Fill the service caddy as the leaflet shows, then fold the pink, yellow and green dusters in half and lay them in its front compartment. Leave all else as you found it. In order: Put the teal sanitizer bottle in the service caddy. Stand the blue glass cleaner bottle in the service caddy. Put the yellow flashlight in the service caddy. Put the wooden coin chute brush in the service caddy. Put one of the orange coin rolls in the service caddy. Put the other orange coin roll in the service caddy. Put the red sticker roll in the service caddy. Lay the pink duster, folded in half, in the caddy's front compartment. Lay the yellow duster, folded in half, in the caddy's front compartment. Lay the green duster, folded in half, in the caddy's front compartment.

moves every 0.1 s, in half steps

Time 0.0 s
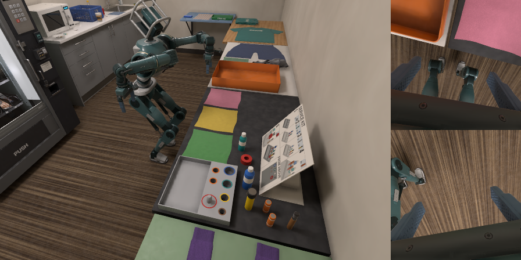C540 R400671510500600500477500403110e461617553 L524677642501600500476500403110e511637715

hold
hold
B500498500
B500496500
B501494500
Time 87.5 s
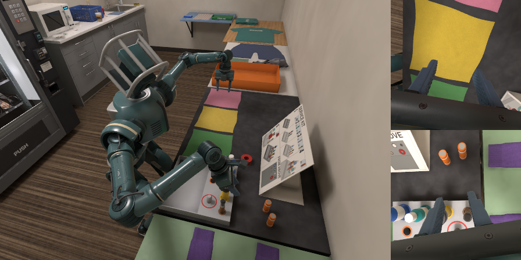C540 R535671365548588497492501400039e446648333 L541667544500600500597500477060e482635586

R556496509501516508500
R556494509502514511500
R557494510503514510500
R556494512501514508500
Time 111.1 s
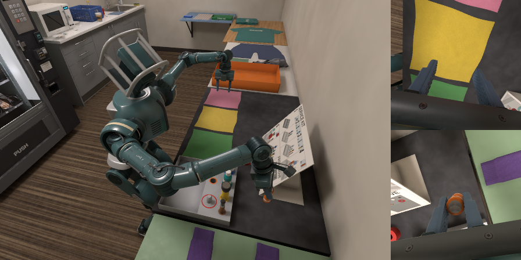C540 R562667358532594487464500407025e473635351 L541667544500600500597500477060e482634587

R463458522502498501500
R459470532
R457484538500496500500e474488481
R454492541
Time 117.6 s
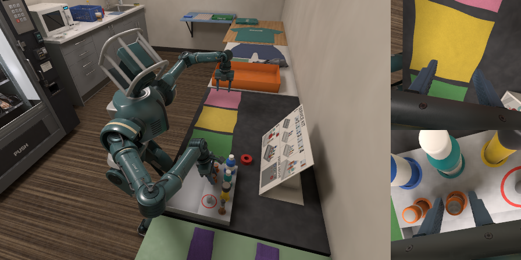C540 R518705402534594492476500403042e463648341 L541667544500600500597500477060e482634587

hold
hold
R497494500
R496486502
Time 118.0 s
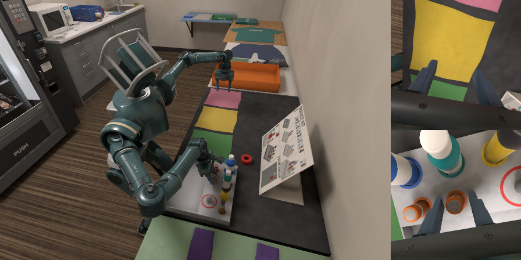C540 R518704402534594492476500403042e462648341 L541667544500600500597500477060e482634587

R494478501
R492470501
R492464501
R490458503
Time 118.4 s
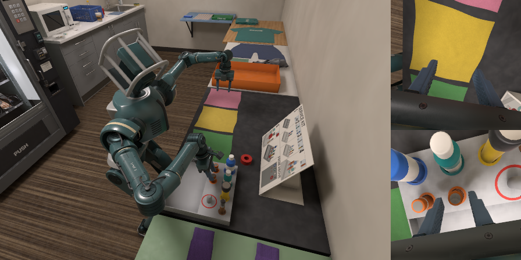C540 R516698403534594492476500403042e462645341 L541667544500600500597500477060e482634587

R489450502
R488442503500498500503
R488440503
R489442504500500500504e496466502
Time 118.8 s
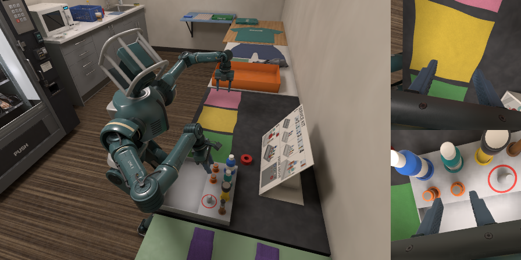C540 R513685403534594492477500403048e461640340 L541667544500600500597500477060e482634587

R495446516500502500500
R503454530500502500506
R513472542499504502500
R522488551499506502505
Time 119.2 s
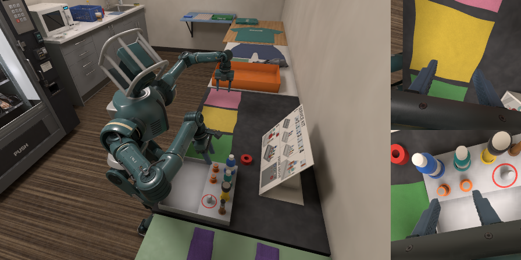C540 R515676411534594491474500403059e466633345 L541667544500600500597500477060e482634587

R524496558502506501500
R524498558502504501505
R522500557500504500500
R525500556500504500505
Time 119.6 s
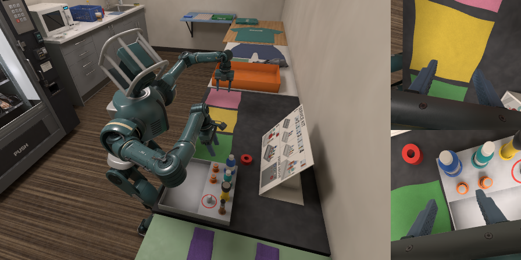C540 R520676423533594489471500404069e477631356 L541667544500600500597500477060e482634587

R525498556500506500500
R524498555501506498506
R522498557501504498500
R524498555500504500505
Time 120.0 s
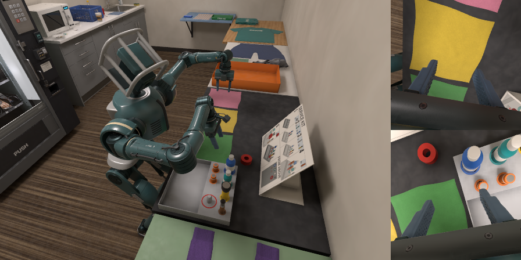C540 R525676434533594489467500406076e486630368 L541667544500600500597500477060e482634587

R525500556500504500500
R526502555502504501503
R535506544502504501500
R546514529500504500500
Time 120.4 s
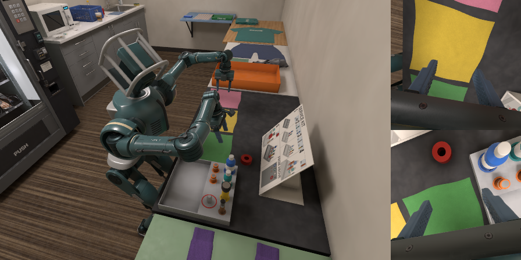C540 R533677446531594487463500407084e492629380 L541667544500600500597500477060e482634587

R552522511
R553524500501500498500
R555526494
R556528492
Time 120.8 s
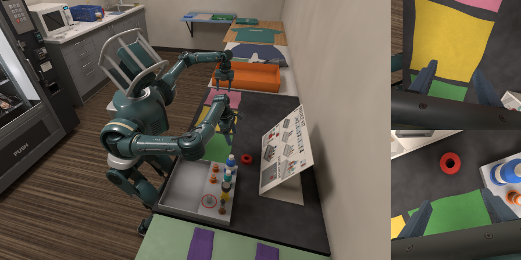C540 R545682446531594487463500407084e494633385 L541667544500600500597500477060e482634587

R556528489
R554530491
R550534490
R544538488
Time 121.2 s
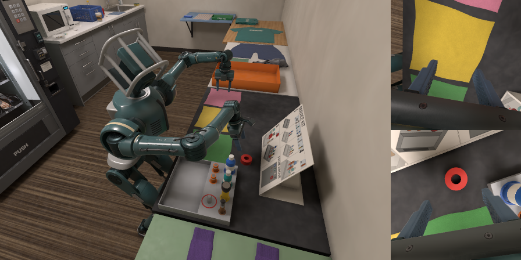C540 R555688444531594487463500407084e496637388 L541667544500600500597500477060e482634587

R533540490
R520540490
R513534492
R509530492
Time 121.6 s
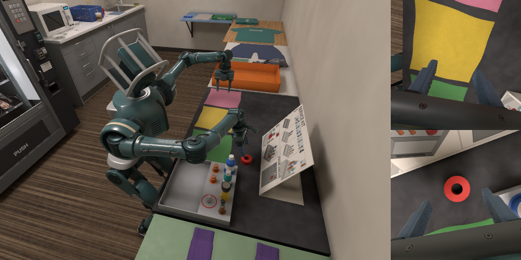C540 R560697442532594487463500407084e496642389 L541667544500600500597500477060e482634587

R506522495
R504514495
R501506498
R501502498
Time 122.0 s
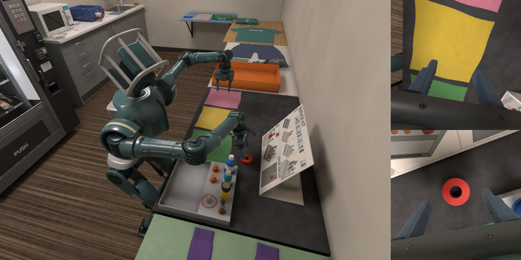C540 R561700441532594487463500407084e497644389 L541667544500600500597500477060e482634587

hold
hold
R500504500
R503510500
R504518501
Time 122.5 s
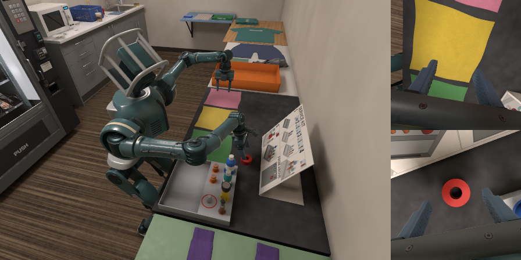C540 R562701441532594487463500407084e497645389 L541667544500600500597500477060e482634587

R506522499500500500497
R506528499
R506532499
R506534499
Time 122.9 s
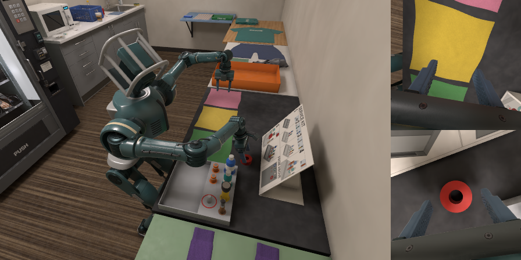C540 R563707440532594487463500407081e497648390 L541667544500600500597500477060e482634587

R506532499
R506530499
R503524500
R503518500
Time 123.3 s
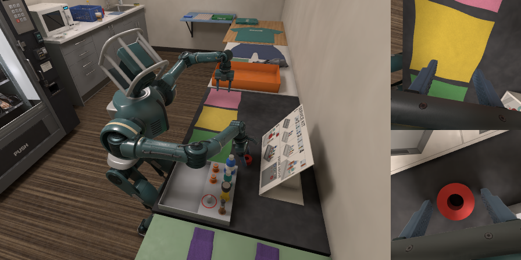C540 R564714440532594487463500407081e497651391 L541667544500600500597500477060e482634587

R503512500
hold
R500502500
hold
hold
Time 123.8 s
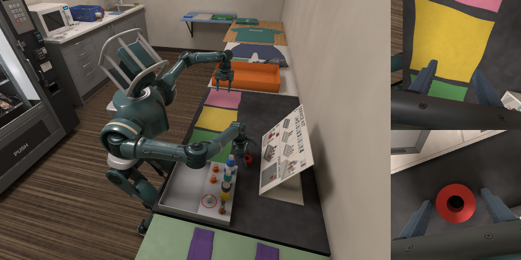C540 R564715440532594487463500407081e497652391 L541667544500600500597500477060e482634587

R500498500500500500496
hold
R500500500500500500496
hold
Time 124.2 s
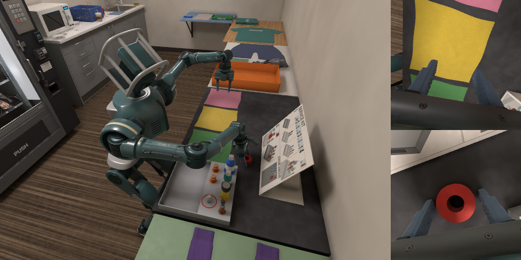C540 R564715440532594487463500407073e497652391 L541667544500600500597500477060e482634587

R500500500500500500496
hold
R500500500500500500496
hold
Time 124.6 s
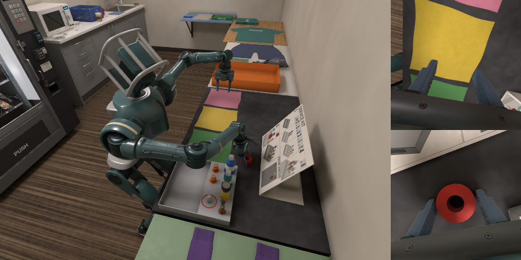C540 R564715440532594487463500407065e497652391 L541667544500600500597500477060e482634587

R500500500500500500496
hold
R500500500500500500496
hold
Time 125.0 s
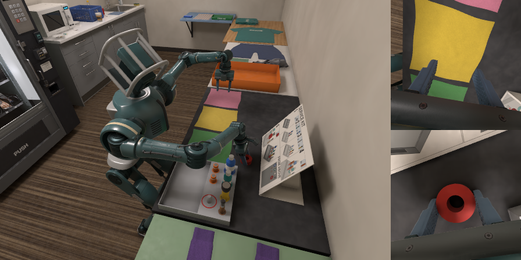C540 R564715440532594487463500407056e497652391 L541667544500600500597500477060e482634587

R500500500500500500496
hold
R500500500500500500496
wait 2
R500494500
R497486500
R496476502
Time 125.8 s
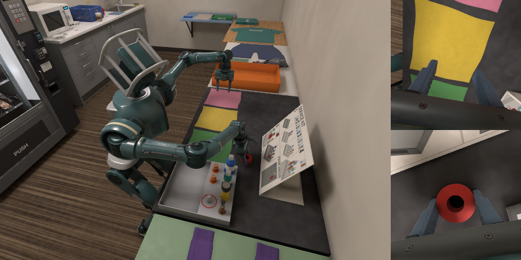C540 R564713440532594487463500407056e497651391 L541667544500600500597500477060e482634587

R496470502
R495464504
R494456505
R490450507
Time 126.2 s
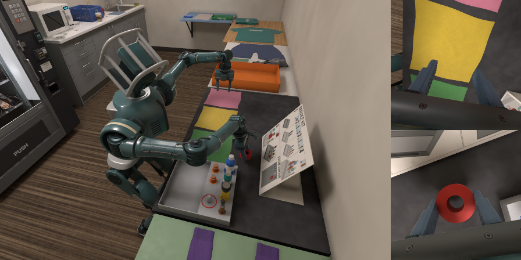C540 R563704441532594487463500407056e497647390 L541667544500600500597500477060e482634587

R481446508
R466454512
R455464514
R449474514
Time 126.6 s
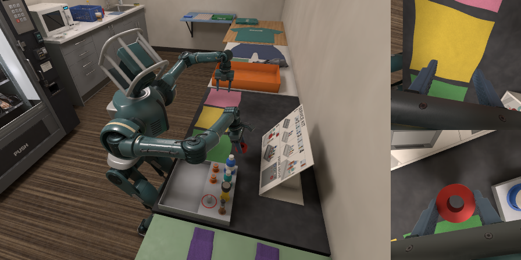C540 R555695444532594487463500407056e496641388 L541667544500600500597500477060e482634587

R446478515
R445482514
R445482514
R444482515
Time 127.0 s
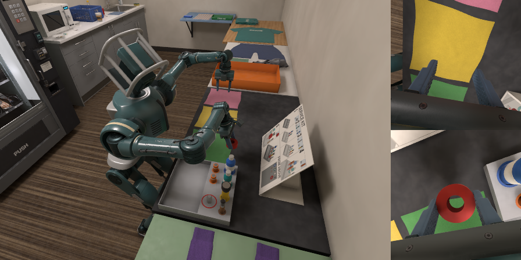C540 R542691447532594488463500407056e495638385 L541667544500600500597500477060e482634587

R444480515
R444480515
R443482512
R446484502
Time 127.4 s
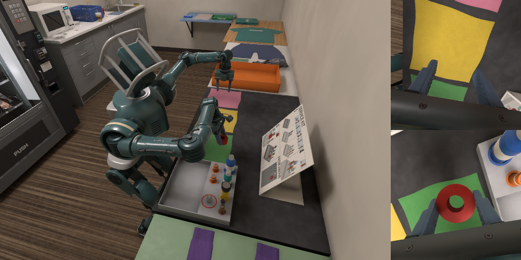C540 R531687450532594488463500407056e494635384 L541667544500600499597500477060e482634587

R448484489
R456490469
R465494454
R471496446499500502500
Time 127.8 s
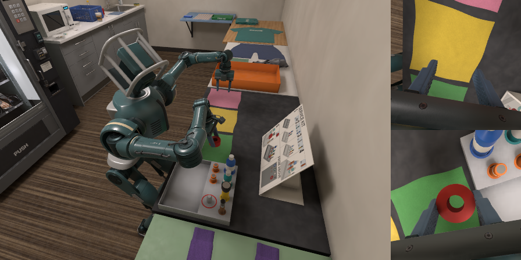C540 R522685444532594488463501407056e491633376 L541667544500600499597500477060e482634587

R474496445
R475498446
R475498446
R476498445
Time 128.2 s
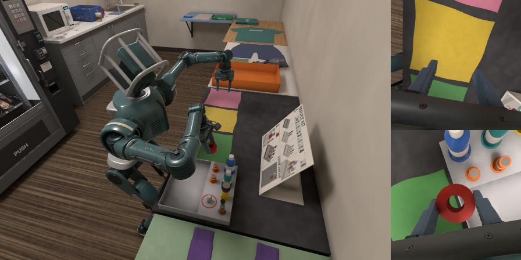C540 R516684432532594487463500407056e485633365 L541667544500600499597500477060e482634587

R479498444
R483500442500498500500
R487502440
R489502442500498500500
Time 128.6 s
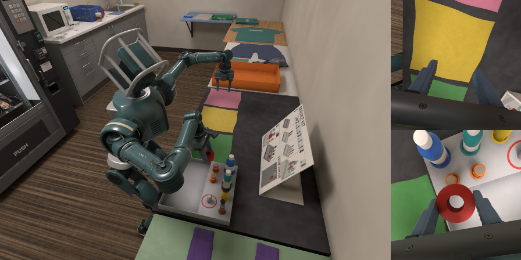C540 R511684418532594488464500407056e475635353 L541667544500600499597500477060e482634587

R490500440498496499500
R490500440e446504455
R489502442500498500500e442502457
R487502440
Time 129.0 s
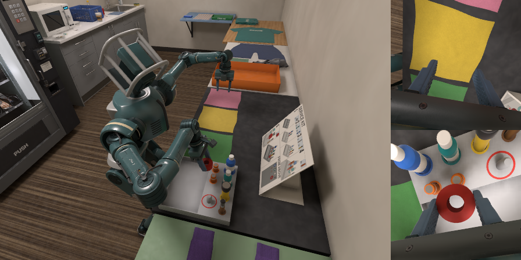C540 R509685405533594489467500406056e463636343 L541667544500600499597500477060e482634587

R490502440500498500500
R492502441500496500500
R489500442
R489500442497498500500
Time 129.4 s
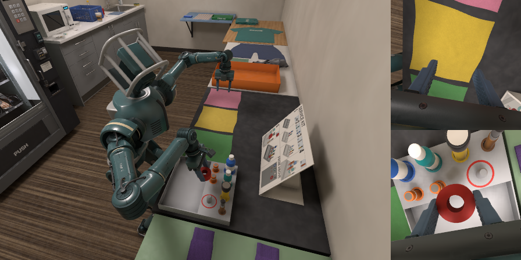C540 R507685393533594490468501405056e449639335 L541667544500600499597500477060e482634587

R490502440497496500500
R494506441500496500500
R499510444
R510520457
